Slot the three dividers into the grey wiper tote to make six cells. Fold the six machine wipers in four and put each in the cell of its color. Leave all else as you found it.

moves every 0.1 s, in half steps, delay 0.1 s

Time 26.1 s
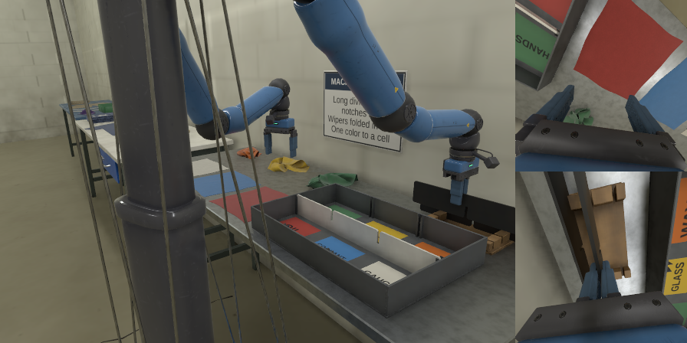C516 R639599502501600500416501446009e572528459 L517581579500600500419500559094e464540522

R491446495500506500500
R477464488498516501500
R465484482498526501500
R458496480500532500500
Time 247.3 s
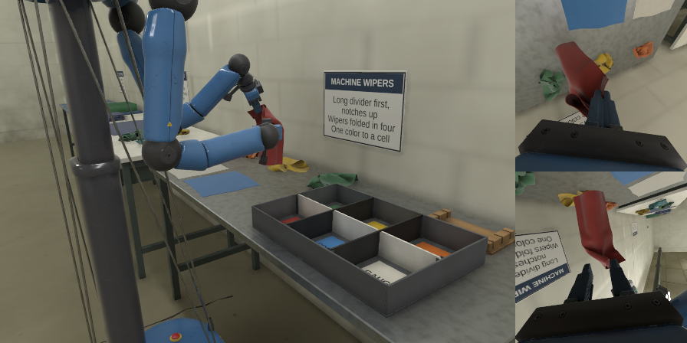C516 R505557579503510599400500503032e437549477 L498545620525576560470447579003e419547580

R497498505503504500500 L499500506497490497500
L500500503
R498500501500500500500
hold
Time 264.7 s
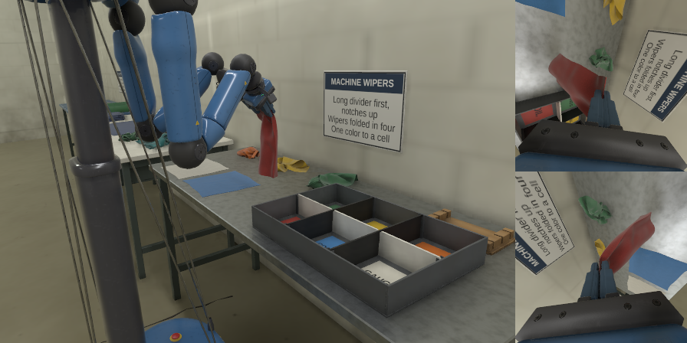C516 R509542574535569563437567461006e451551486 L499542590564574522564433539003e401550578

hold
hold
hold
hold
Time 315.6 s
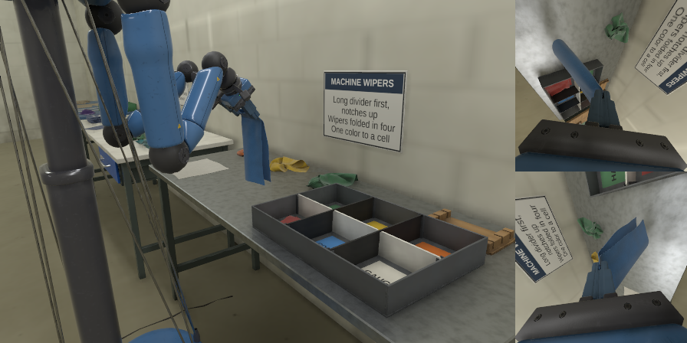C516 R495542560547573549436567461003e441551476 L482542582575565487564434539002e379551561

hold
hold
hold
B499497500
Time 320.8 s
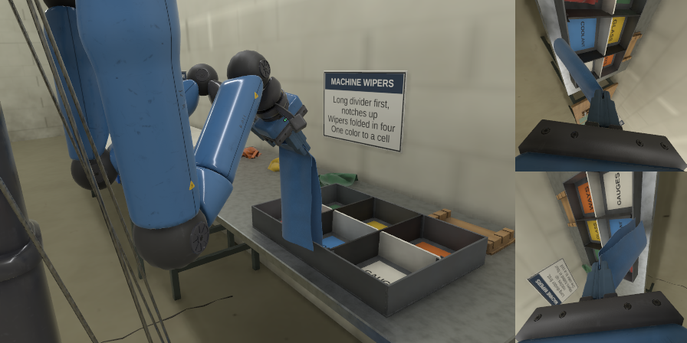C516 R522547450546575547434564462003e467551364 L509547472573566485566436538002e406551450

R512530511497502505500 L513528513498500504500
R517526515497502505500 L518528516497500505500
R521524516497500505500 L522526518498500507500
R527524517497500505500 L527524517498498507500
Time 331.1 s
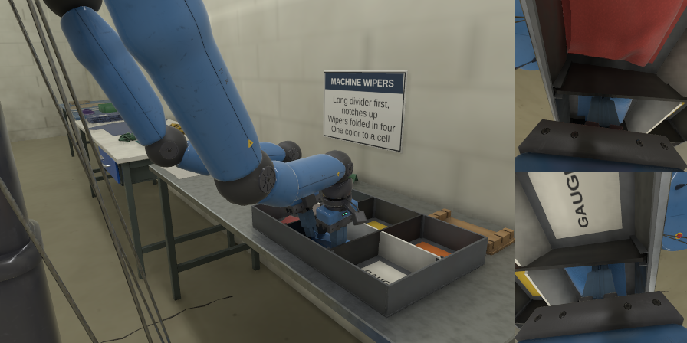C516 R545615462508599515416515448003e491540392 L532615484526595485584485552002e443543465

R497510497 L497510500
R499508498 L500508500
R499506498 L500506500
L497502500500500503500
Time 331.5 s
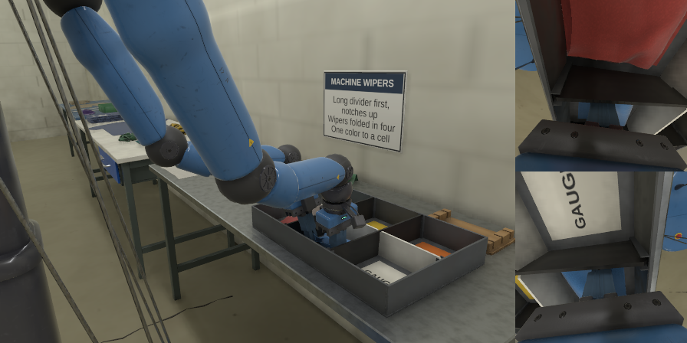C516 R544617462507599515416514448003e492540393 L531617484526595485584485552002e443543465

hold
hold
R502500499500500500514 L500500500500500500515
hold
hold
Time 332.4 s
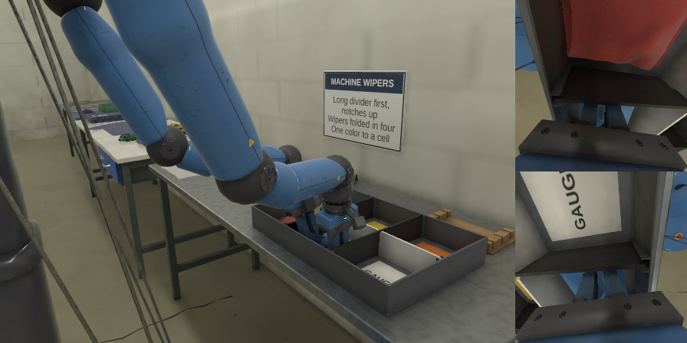C516 R545617462507599514416514448017e492540393 L531618484525596485584486552017e444543465

hold
hold
hold
R499494498 L500494500
R499488498 L497488500
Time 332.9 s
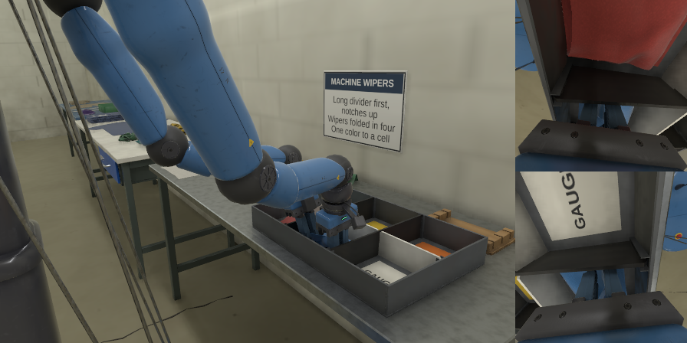C516 R544617462507599514416514448017e492540393 L531617484525596485584486552017e444543465

R499480498 L497480500
R497474497 L496474498
R497468497 L497468497
R497464500 L497464497
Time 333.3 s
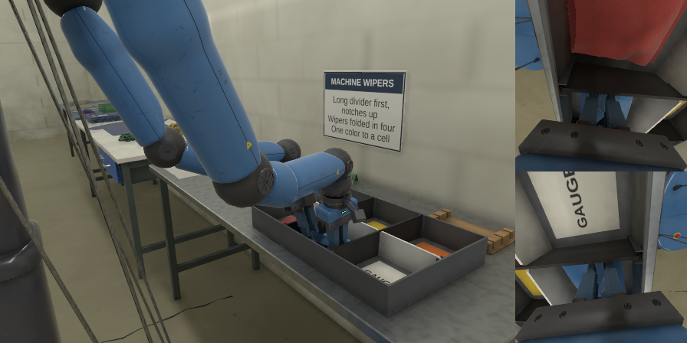C516 R544612462507599515416514448017e491541392 L530613484525596485584486552017e442543464

R497462500 L497462500502500499500
R497462497 L497462500
R497462497 L494462499500500497500
R497462497502500499500 L493462501
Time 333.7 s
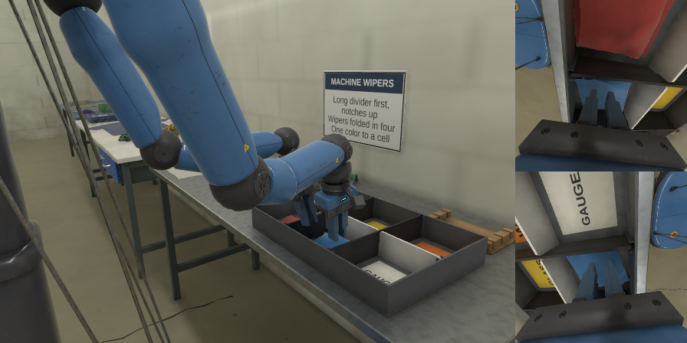C516 R544603461508599515416514448017e489542390 L530603483526595486584485552017e439545463

R495464497504498499500 L490464503503500497500
R492466496506498498500 L488464504505500496500
R492466496507500497500 L485466507505500496500
R491466495509500498500 L484466508505500496500
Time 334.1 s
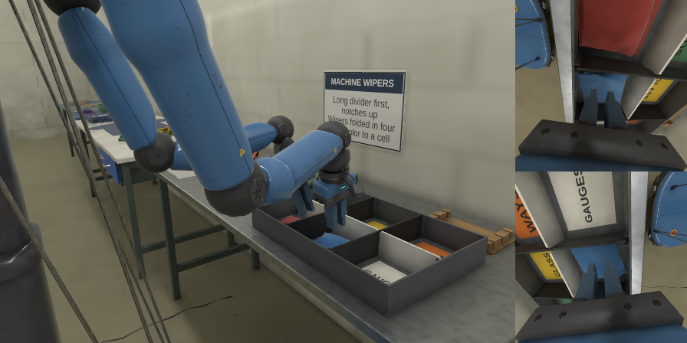C516 R542595460509598519416518448017e487544387 L527595485529595488583481552017e436546462

R491466495509498498500 L481468508506500498500
R489468493509498498500 L481468508507500497500
R489468496509498498500 L482468510506498495500
R489468496509498498500 L481468508505498496500
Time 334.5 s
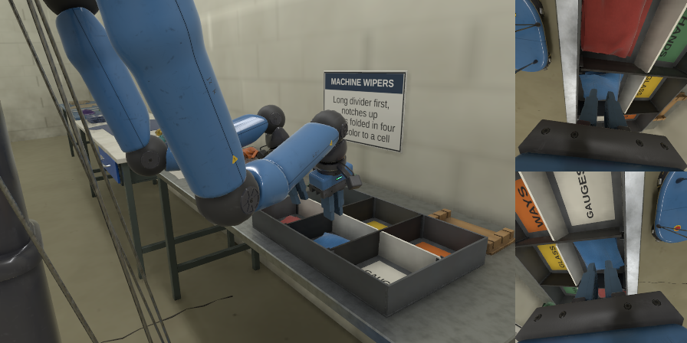C516 R540588459511596526417523449017e484546383 L523588486532595493582476551017e431547461

R491472495509498498500 L484472508505500496500
R493476495507500499500 L487478506
R495482497504500499500 L490482503503500497500
R497488500 L493488503
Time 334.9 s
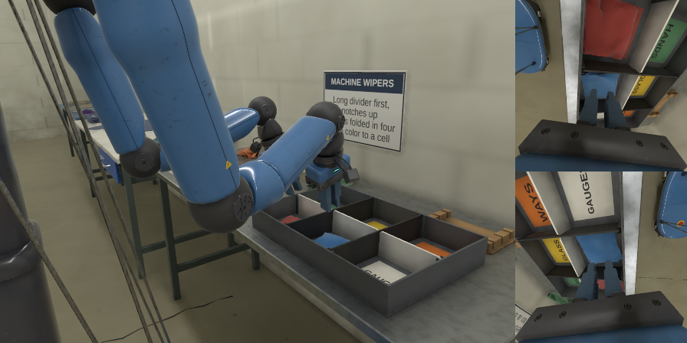C516 R538582458512594531418527450017e482547380 L520583488534594496582472551017e429548460

L497494503
R500498500
hold
hold
B500502500
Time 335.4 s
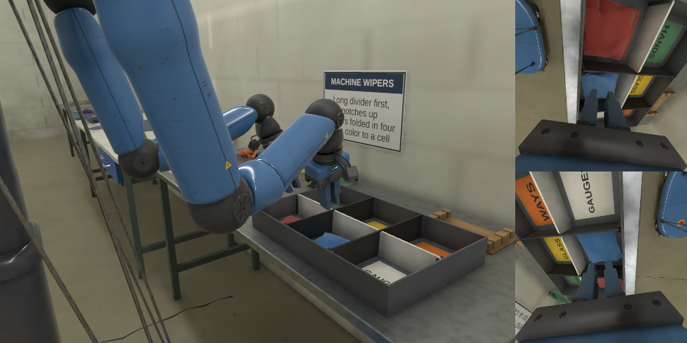C516 R538582458512594531418527450017e482547380 L519582488534594496582472550017e428548460

B501506500
B503512500
B504518500
R497500505500500500500 L499502506500500500500 B505524500
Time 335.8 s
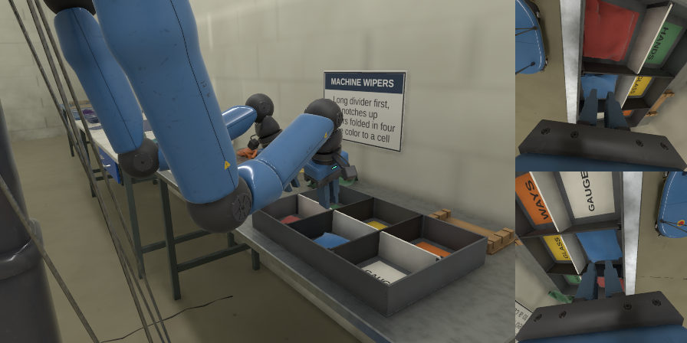C516 R537582460512594531418527450017e481547383 L519582490534594496582472550017e428548462

B507529500
R498500504 L497500503 B508535499
B509540499
B509545499
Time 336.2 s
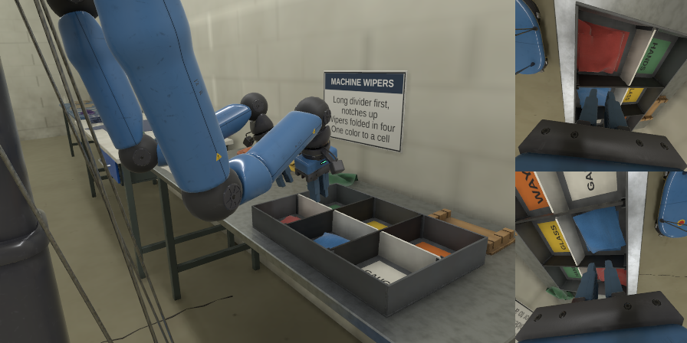C516 R533582473512594532418527450017e477547395 L515582503534594497582472550017e424548475

B511549499
B512553499
B512557500
B513560500
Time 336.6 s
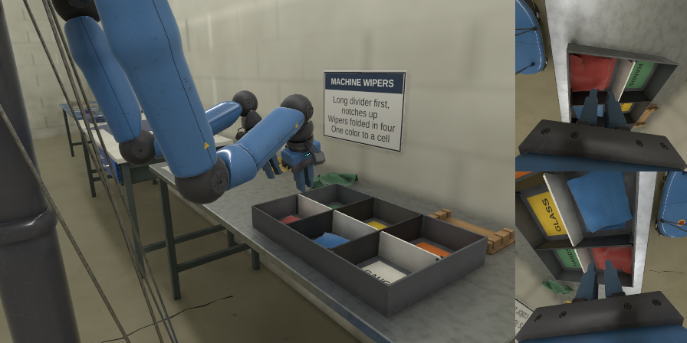C516 R526582493512594532418527450017e470547416 L508582523534594497582472550017e417548495

B514563499
B514566499
R500500500 B514568499
B515569499
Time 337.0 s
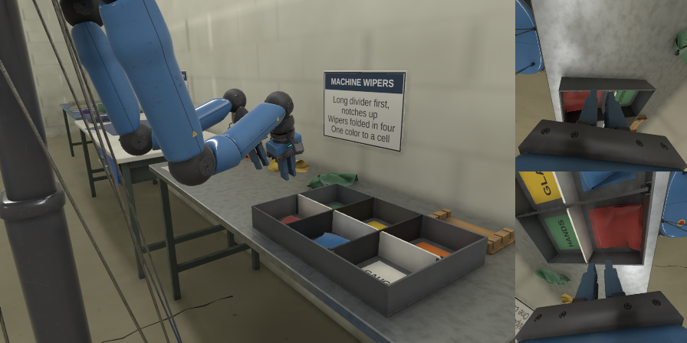C516 R516582524512594531418527450017e458547450 L497582554534594496582472550017e405548530

B516569499
B516570499
B515570499
B515569499
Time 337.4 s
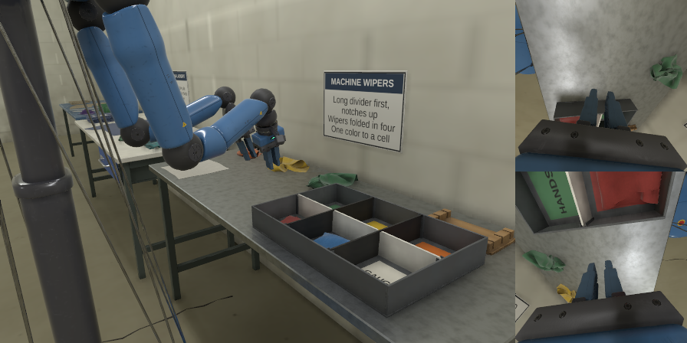C516 R507582550512594531417527450017e451547472 L489582580534594496582472550017e398548553

B515568499
B514566499
B514564499
B513561499
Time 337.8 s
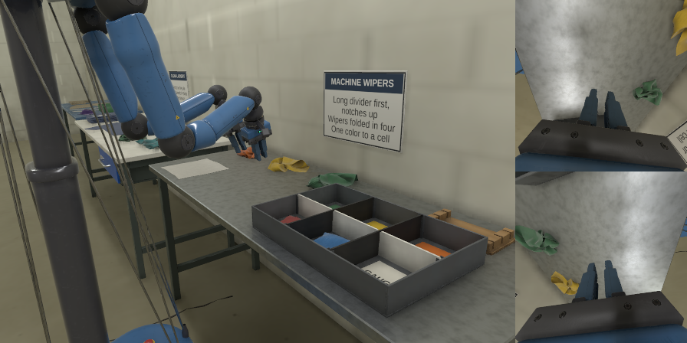C516 R497582579512594531417527451017e441547502 L479582609534594496582472549017e388548582

B513559499
B512555499
B511551500
B510546500
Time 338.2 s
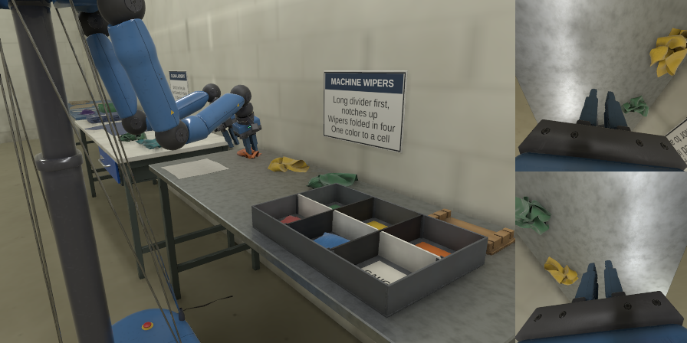C516 R489582605512594531417527451017e432547527 L471582635534594496582472549017e380548608

L500498497 B509541499
B508536499
B507531500
B506525500
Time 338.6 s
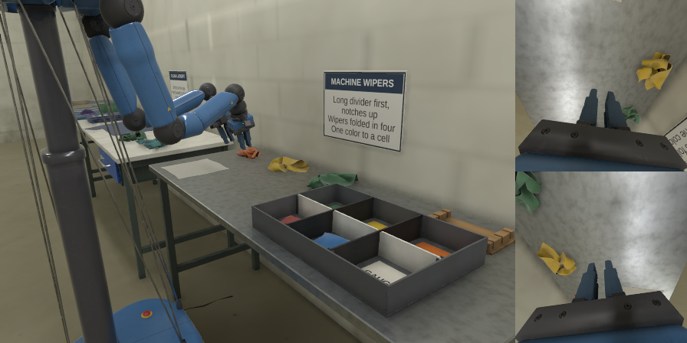C516 R483582623512594531417527451017e426547545 L465582653534594496583472549017e374548626

B504519500
B502514500
B501508500
hold
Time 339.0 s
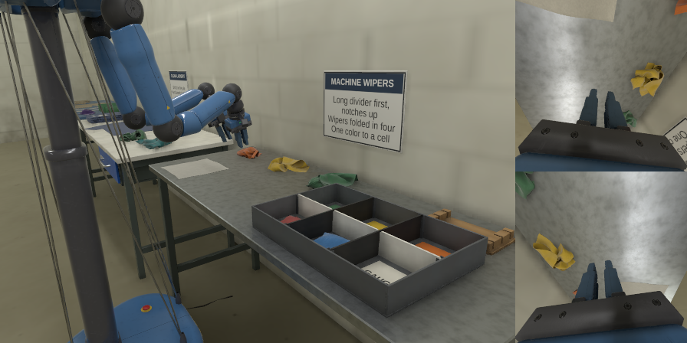C516 R480582632512594531417527451017e423547554 L462582662534594496583472549017e371548635

hold
hold
hold
hold
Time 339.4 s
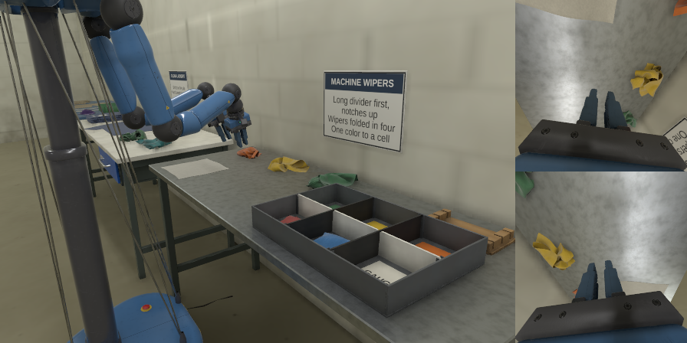C516 R480582631512594531417527451017e423547554 L462582662534594496583472549017e371548635

hold
hold
hold
hold
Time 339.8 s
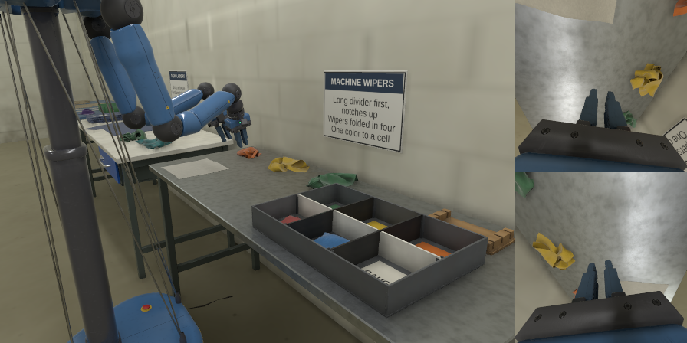C516 R480582632512594531417527451017e423547555 L462582662534594496583472549017e371548635

R499498496501500502531 L494504502503498503540
R497498493504500505500 L485510507506498508540
R494498487508502507500 L476516512510496510540
R490496482509502508500 L470520517513494513540
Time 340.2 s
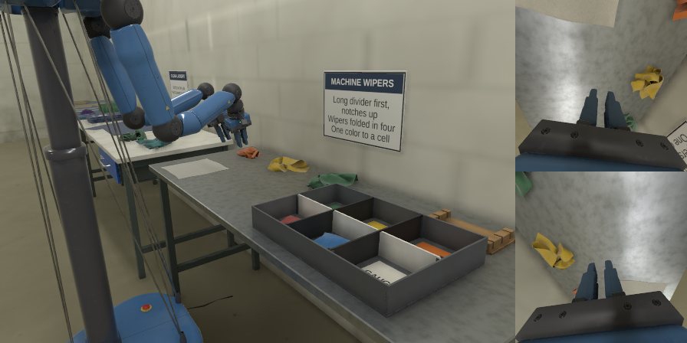C516 R480582631511594532417526451017e423547554 L461583663532595498583473549017e370548635

R490494478512502511500 L462524520517492517531
R490494475514502514500 L455528524521492519500
R489496473514502514500 L453530525522492521500
R489494473516502513500 L453532525520490522500
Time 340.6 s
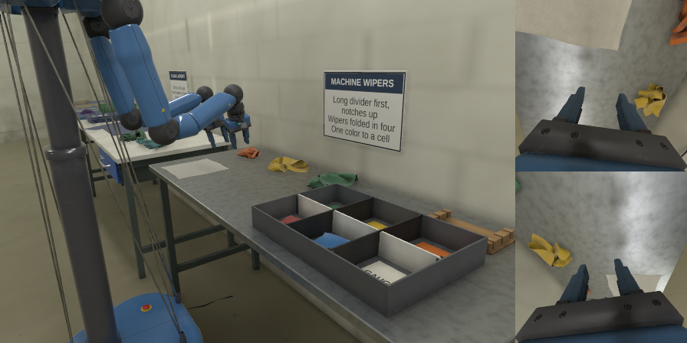C516 R478581626502591542413523456048e420549547 L451589668518597514583477551058e367549633

R489494473516504513500 L453530525520490522500
R490494475514504514500 L455530524520492522500
R491494476515502516500 L461532519519494520500
R492492478519502518500 L469532512519496520500
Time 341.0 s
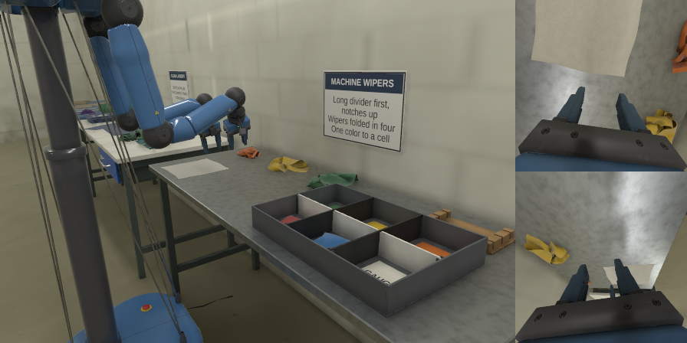C516 R475579620494585552410518460048e417550542 L441596673500596530583483553058e365549632

R492490478522502518500 L476532509519496523500
R494490479524502520500 L479532506517498525500
R495492478522502521500 L481530505517498525500
R495490478522504521500 L481530505519498523500
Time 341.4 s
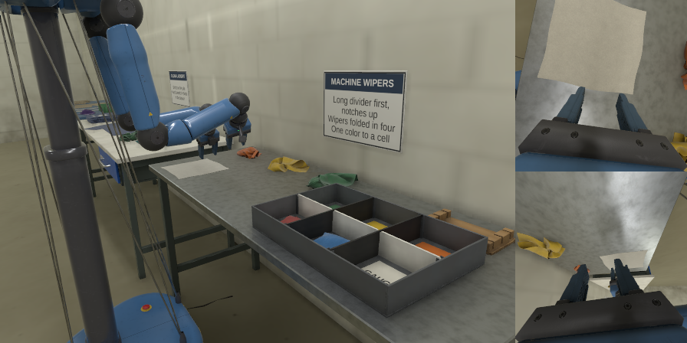C516 R474577615484573566407511464048e414550539 L436604675483589542584491553058e369549631

R494490479522504521500 L481532505519498523500
R494490479522502521500 L481534505518498522500
R496488480522502518500 L484536508515498519500
R499486480523504515500 L486538509510500515500
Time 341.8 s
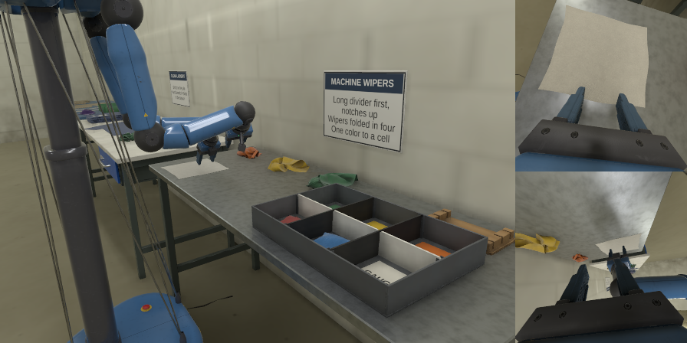C516 R472575610475558578405502468048e412550537 L431611677468578554584498554058e375548631

R499486483519504510500 L489536509
R500490487515504506500 L493534508501500502500
R498492491511502504500 L494528505
R498494494507502502500 L495520504
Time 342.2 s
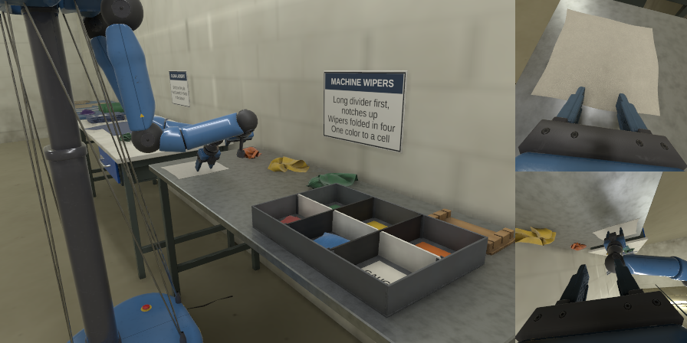C516 R472572607474544586404500471048e411551536 L430619679463574557584500554058e378547632

hold
hold
hold
L500500500
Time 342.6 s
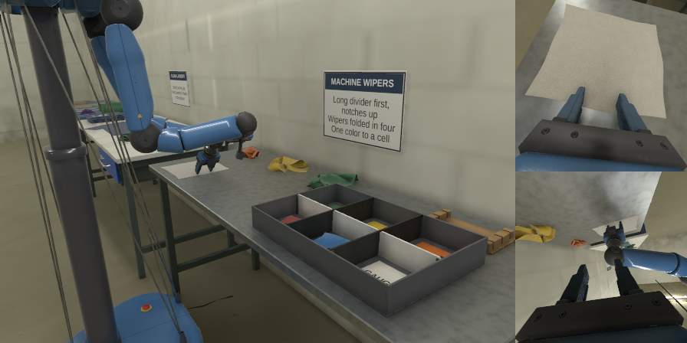C516 R472572606474543587404500471048e410551535 L429621679464574556584500554058e378546632

hold
L500502500
L500502500
L500502500
L500502500
